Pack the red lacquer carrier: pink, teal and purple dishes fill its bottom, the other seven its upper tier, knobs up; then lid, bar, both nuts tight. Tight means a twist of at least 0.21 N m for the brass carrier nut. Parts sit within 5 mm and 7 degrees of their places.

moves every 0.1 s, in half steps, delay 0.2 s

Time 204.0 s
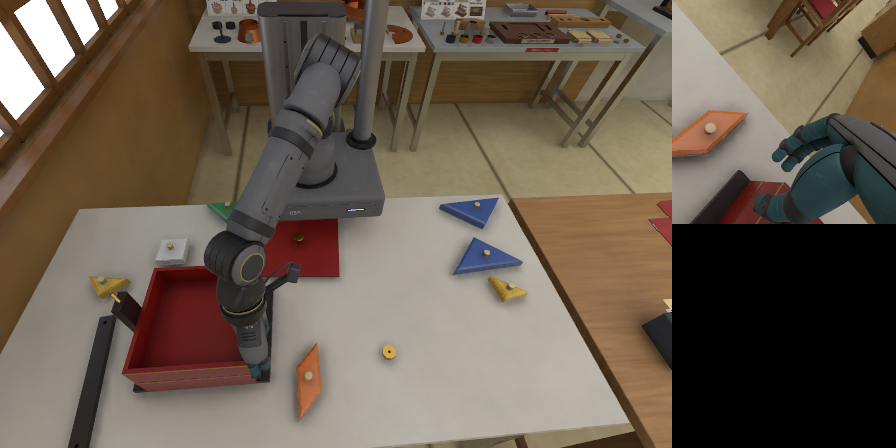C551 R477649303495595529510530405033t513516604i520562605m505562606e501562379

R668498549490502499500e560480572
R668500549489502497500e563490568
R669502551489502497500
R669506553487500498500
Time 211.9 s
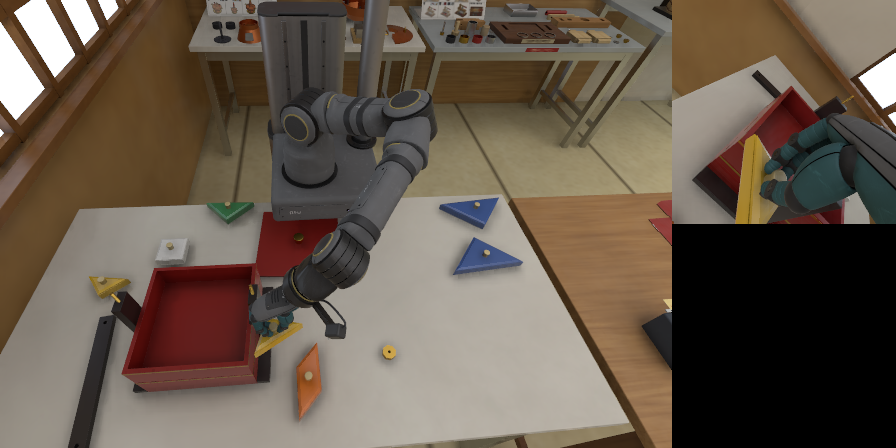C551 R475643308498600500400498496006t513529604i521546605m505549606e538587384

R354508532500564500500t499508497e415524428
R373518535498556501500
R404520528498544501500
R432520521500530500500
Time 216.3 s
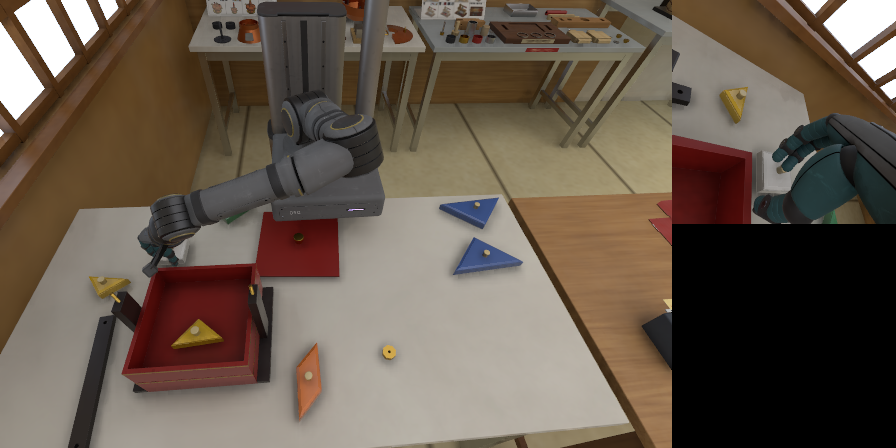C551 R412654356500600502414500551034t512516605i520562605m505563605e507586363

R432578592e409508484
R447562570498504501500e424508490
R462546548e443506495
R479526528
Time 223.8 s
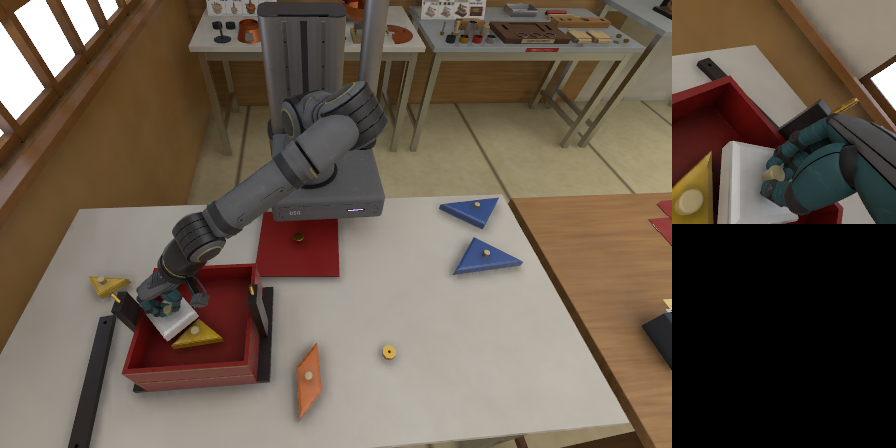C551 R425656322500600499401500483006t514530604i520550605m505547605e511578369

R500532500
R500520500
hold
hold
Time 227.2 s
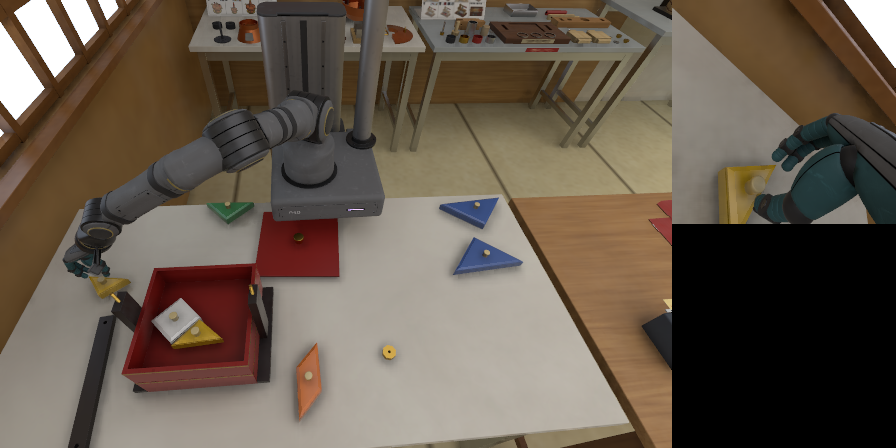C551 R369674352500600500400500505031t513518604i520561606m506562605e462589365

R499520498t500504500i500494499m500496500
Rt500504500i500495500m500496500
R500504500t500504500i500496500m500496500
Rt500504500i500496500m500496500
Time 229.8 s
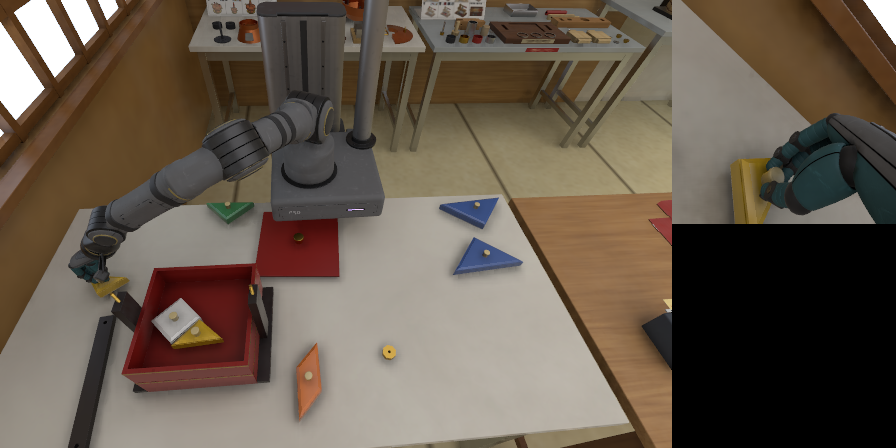C551 R368675351500600500400500505007t513528605i520549605m505546605e463590365

R516386462500464500500t500507498i499496499
R524370448500452500500i499495498
R529358441501438502500t500508497
R536358441501428502500
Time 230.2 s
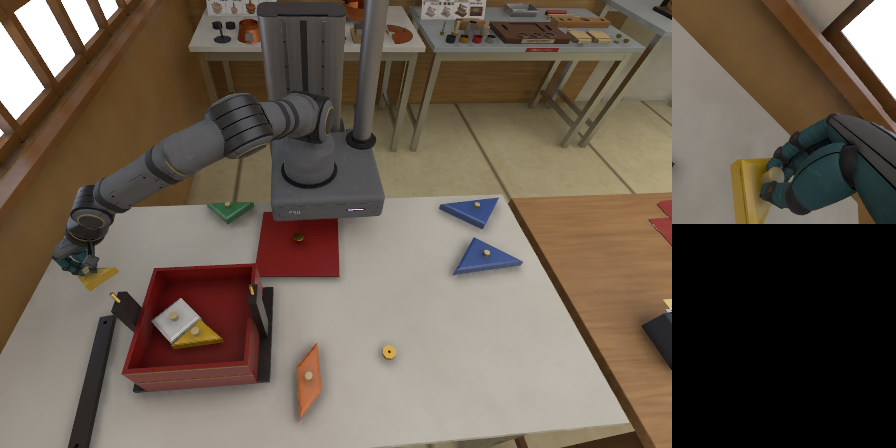C551 R370658346500600500401500489007t512528604i520549605m505546605e465578369

R547376453500418500500
R562402468498412501500t501507498
R587444489498408501500
R614478504496406502500
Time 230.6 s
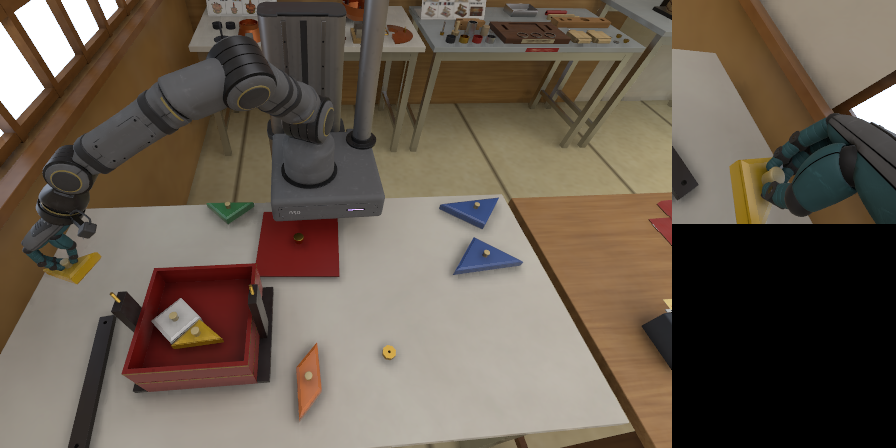C551 R378638338500600500415500448007t512528604i520549605m505547605e466563383

R635510513496408502500e515448590
R647530518498410501500
R646540516498416501500
R633544509497422499500
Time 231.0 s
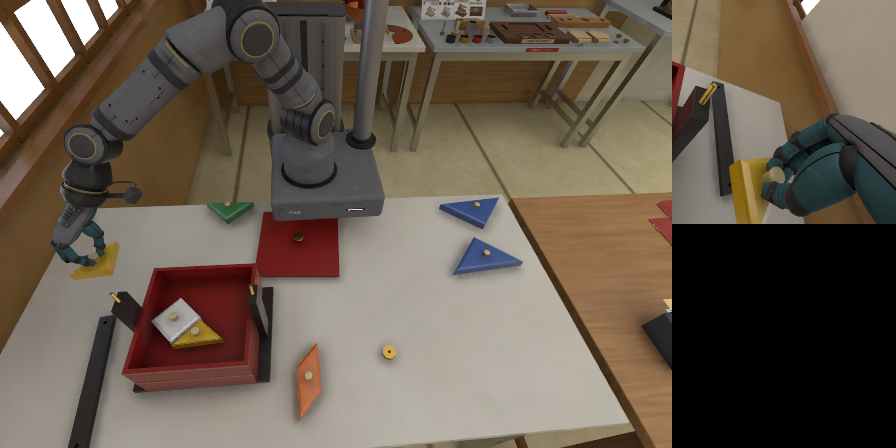C551 R398637340498600498452498412007t512528604i520549605m505547605e468553399

R598540487499430498500
R563536465499438498500
R531530453501452497500
R511522453501466497500
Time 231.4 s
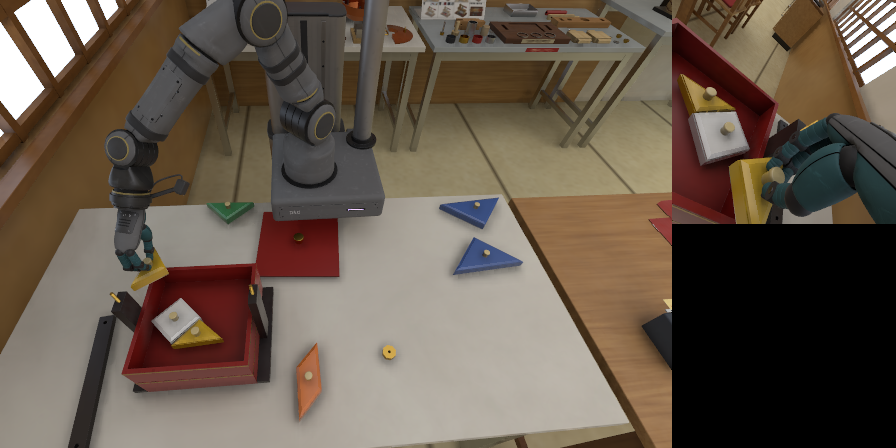C551 R416643339499600497492497400007t512528604i520549605m505547605e468552401

R501512468499480498500
hold
hold
hold
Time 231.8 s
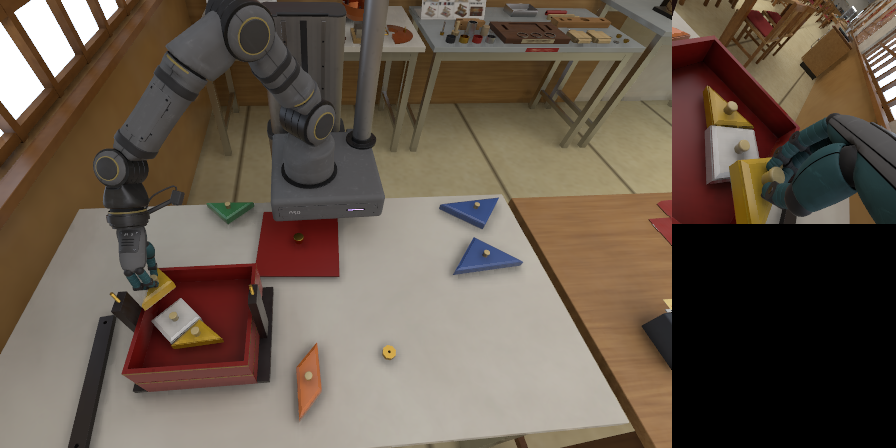C551 R417646333500600497507497400007t512528604i520549605m505547605e464555397

hold
R500504496504506500500
R499508494507510501500
R499516494
R499522498
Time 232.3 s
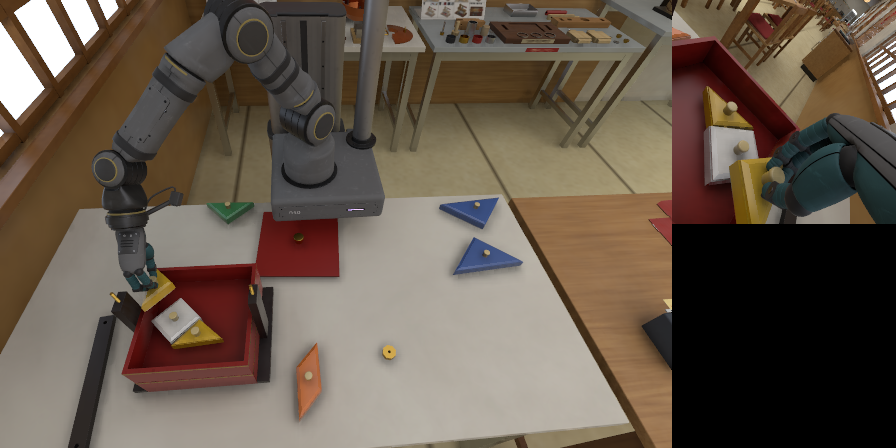C551 R417647332500600498506498400007t512528604i520549605m505547605e464555396

R496530502
R494534506
R494536506
R496536505
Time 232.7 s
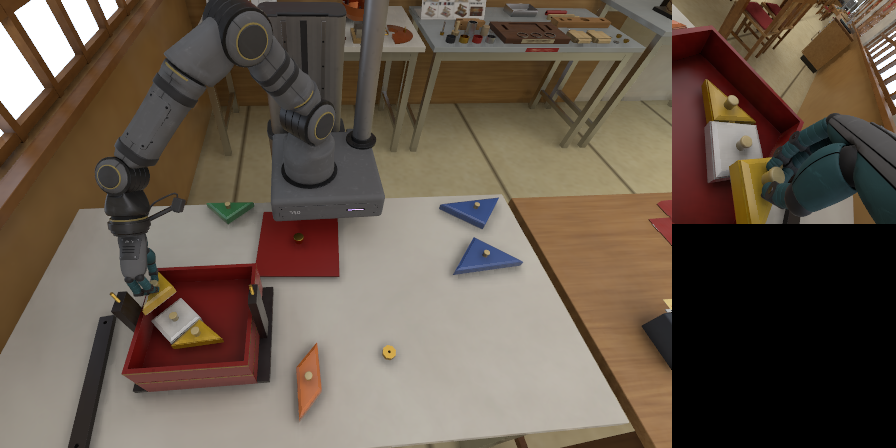C551 R416651332500600500503500400007t512528604i520549605m505547605e463557395

R496540502
R498540501
R499538498
R500530500
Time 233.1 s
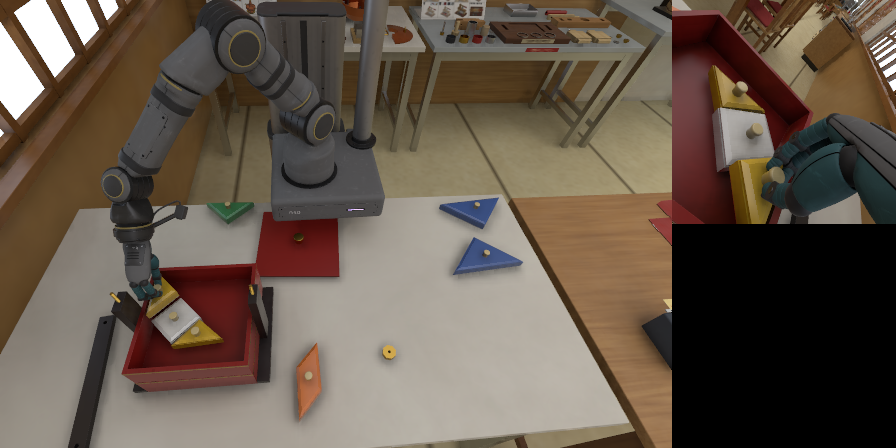C551 R415657333500600500503500400007t512528604i520549605m505547605e460559393

R502520499t502507498i499494498m500498500
R500510500
hold
hold
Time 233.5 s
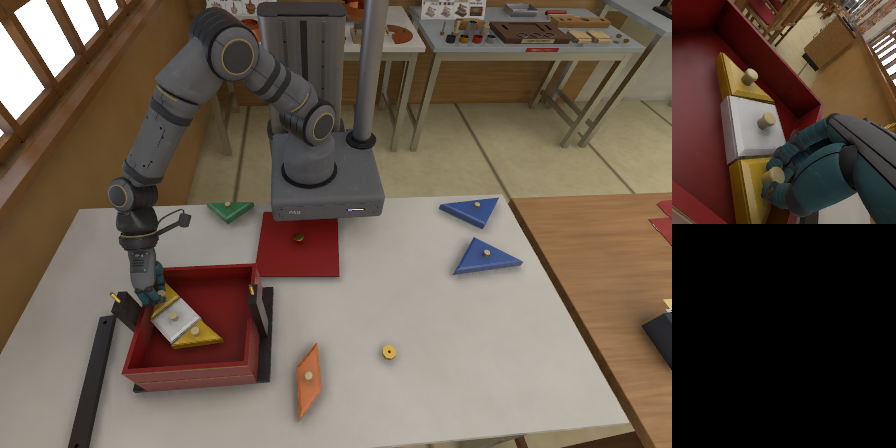C551 R415662333500600500503500400007t512528604i520549605m505547605e458561392

hold
R502502499502502499500t501504499i499497499m500499500
R502502499502504499500t500501500i500500501m500501500
R502500499t500499500i500501500
R502496499500504500500t500498500i500502500m500502500
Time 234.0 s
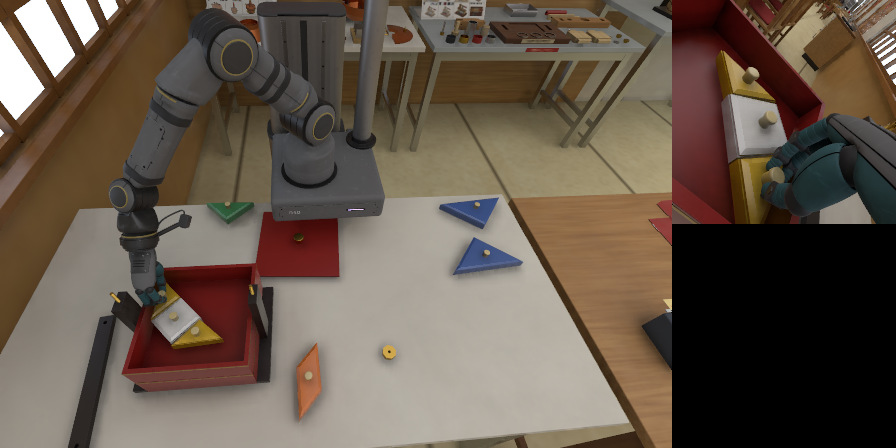C551 R415662333500600500503500400007t512528604i520548605m505546605e458561392

R502478499t500498500i500503500m500503500
R509456495t500497500i500503500m500503500
R535438485t501491500i500509500m500512500
R567432472t501490500i500511500m500513500
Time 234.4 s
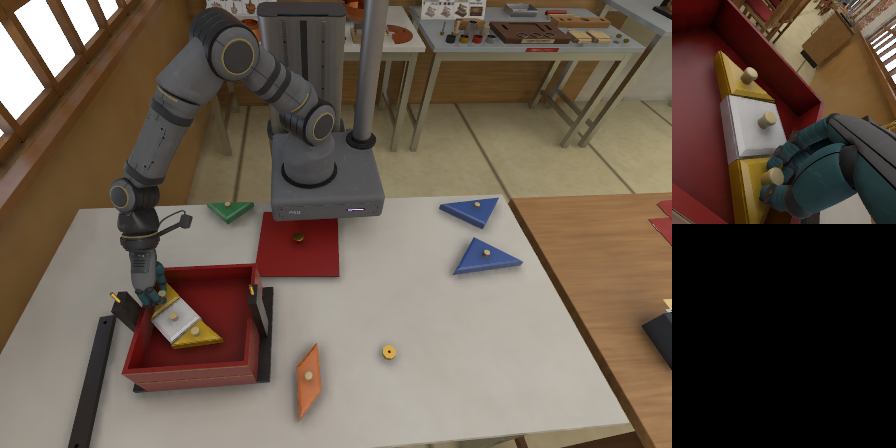C551 R416660333500600500501500400013t512525604i520551605m505549605e459559393

R603430459t500494500
R625428450500498500500i500504500
R637426446
R639426442
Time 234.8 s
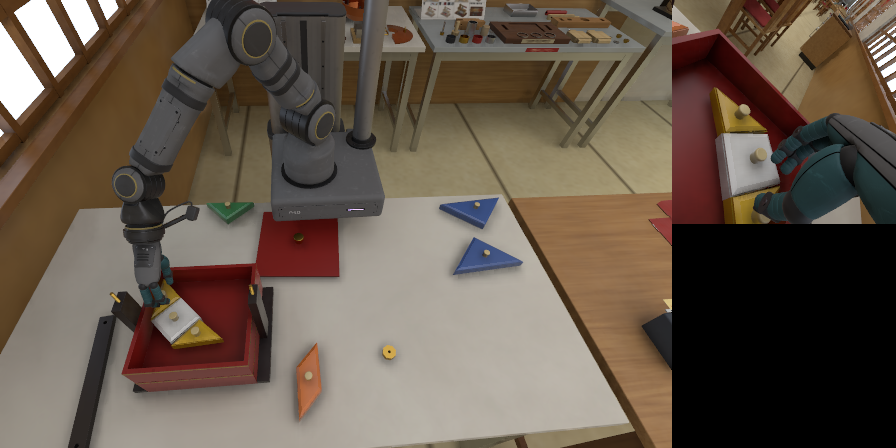C551 R424651329500600500501500400032t513517604i520561605m505561605e467555396

R641426441
R643428440
R646430442499502498500
R648436446499504498500
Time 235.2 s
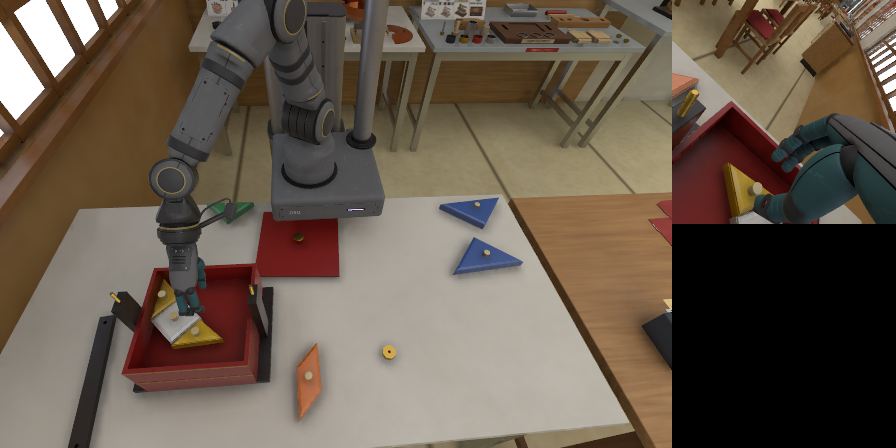C551 R450637319499600500502500400033t512516604i520562605m505562605e481548403

R653448455499508498500
R659462465499510498500
R665482480499512498500
R667500497500512500500
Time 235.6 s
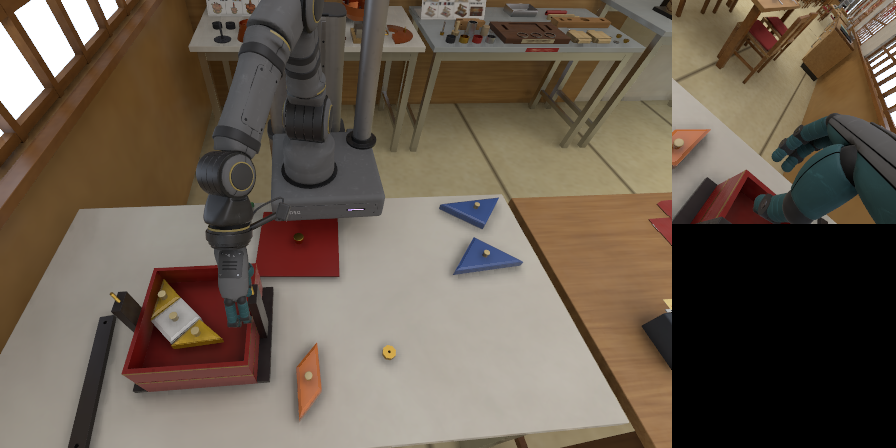C551 R475627311500600500499500400033t512516604i520562605m505562605e487547406

R665518514500512500500
R661530532499512498500
R653540551
R645546569499506498500
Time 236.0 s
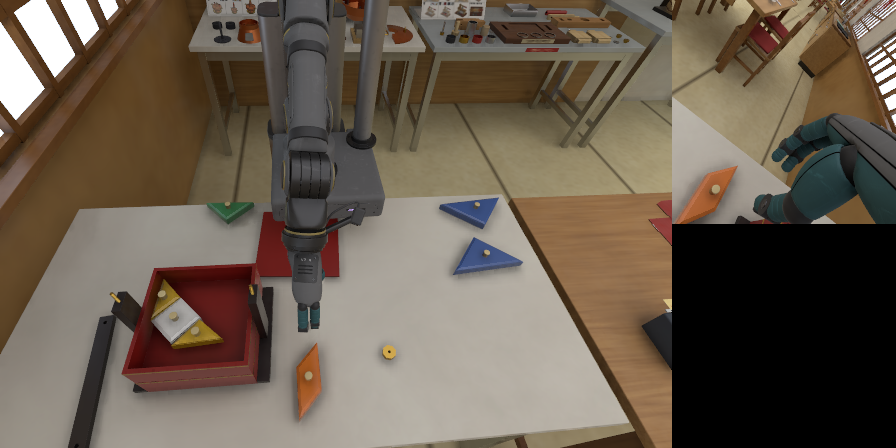C551 R499627310499600501494501400033t512516604i520562605m505562605e491547407

R635550583499502498500
R627550594500500500500
R621550605500496500500
R616548612
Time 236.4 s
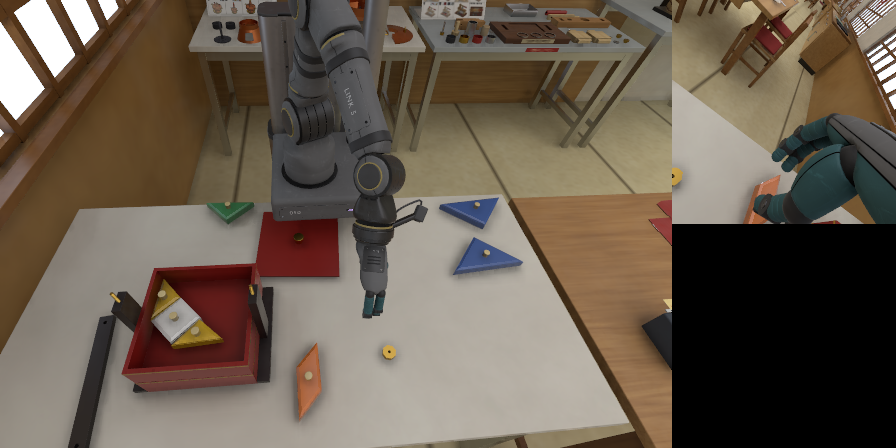C551 R526635322500600500490500401033t512516604i520562605m505562605e497547408

R612546617501494497500
R611542619
R609538620502494499500
R609536623
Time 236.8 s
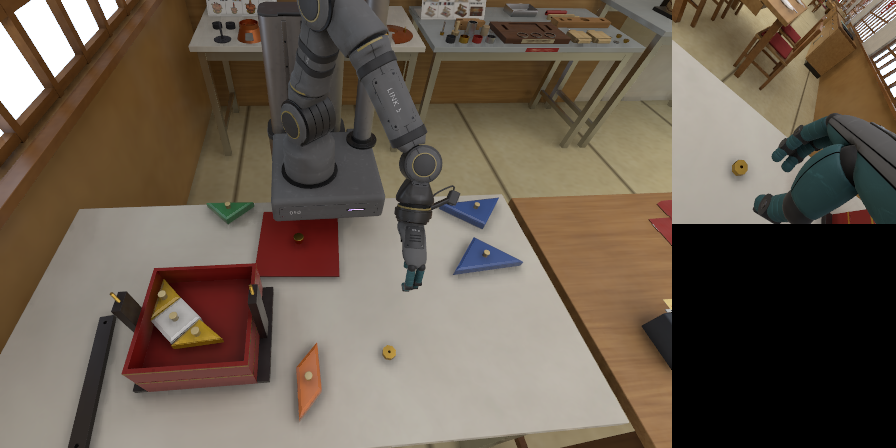C551 R543642338499600500492500400033t512516604i520562605m505562605e500547409

R608534626500496500500
R606534627500496500500
R604534628500496500500
R602536629502494499500
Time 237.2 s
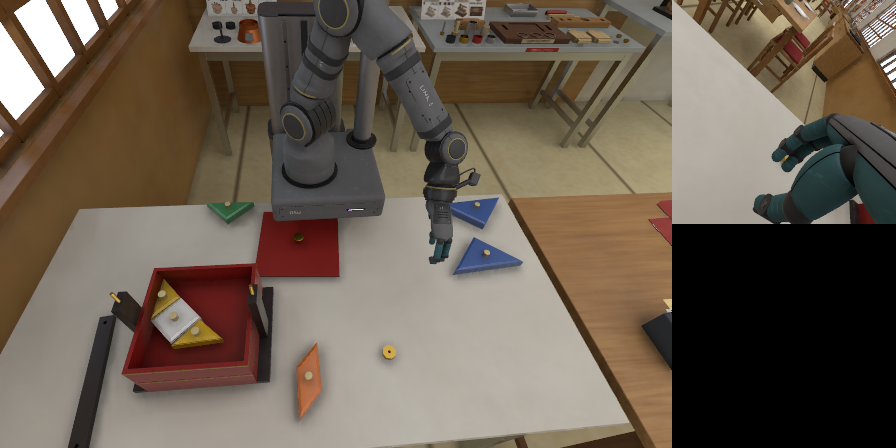C551 R564649361499600500495500400033t512516604i520562605m505562605e510550410

R602538629
R600540628502494499500
R600544628
R599548626501494497500
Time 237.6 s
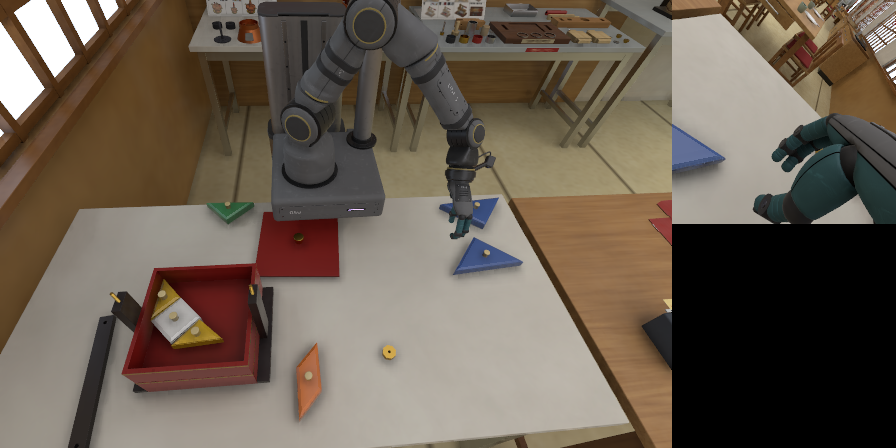C551 R582655382499600500498500400033t512516604i520562605m505562605e524556411

R600552623
R598554620501494497500
R589552608
R578546592500496500500
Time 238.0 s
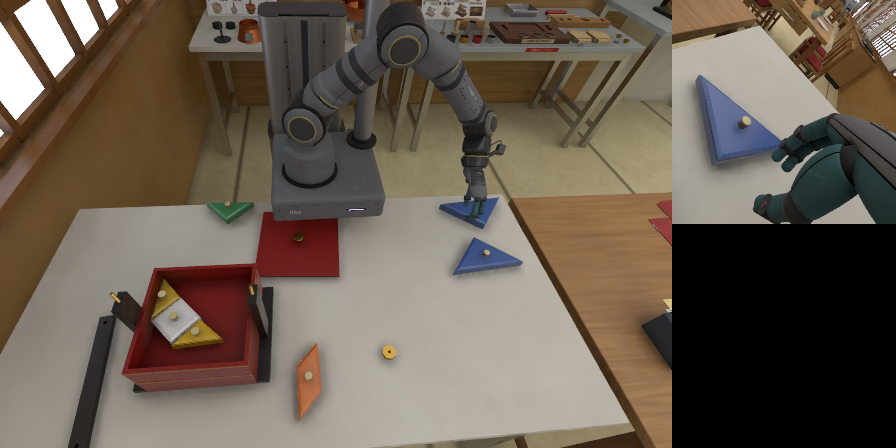C551 R596662400500600500500500400033t512516604i520562605m505562605e535565414

R559536570
R541524550
R524514528501498497500
hold
